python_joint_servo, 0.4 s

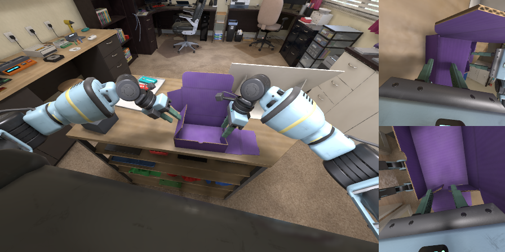R joints 87 22 -64 88 78 -96 -34, 505 -63 79, -9 23 -97, 99 8 -8, 44. L joints 82 53 -64 110 88 -62 50, 499 155 109, 21 -59 -78, -7 -81 59, 42. Torso joints 454. Base. Head 12 51. Camera 156 17 504, 62 13 -77, 21 -98 0
right.servo_j([1.513, 0.383, -1.115, 1.533, 1.366, -1.674, -0.592])
right.gripper.move(0.044)
left.servo_j([1.432, 0.920, -1.116, 1.921, 1.532, -1.075, 0.873])
left.gripper.move(0.042)
torso.move(0.454)
base.move(0.000, 0.000, 0.000)
head.move(0.209, 0.888)

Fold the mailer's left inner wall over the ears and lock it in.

right.servo_j([1.494, 0.382, -1.133, 1.512, 1.346, -1.659, -0.606])
right.gripper.move(0.049)
left.servo_j([1.437, 0.887, -1.166, 1.908, 1.448, -1.047, 0.901])
left.gripper.move(0.086)
